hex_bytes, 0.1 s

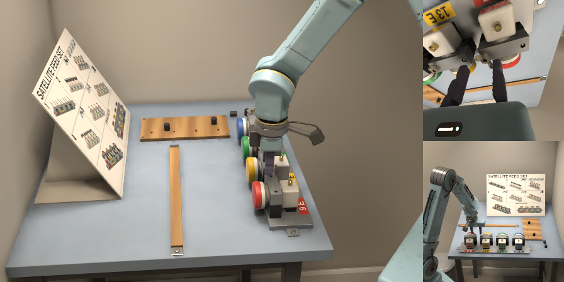R 116 591 926, 0 100 0, 0 0 -100, 40. Base. Camera 692, 0 49 87, 100 1 0

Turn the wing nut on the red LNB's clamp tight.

7EF78C80580180178B701800800800
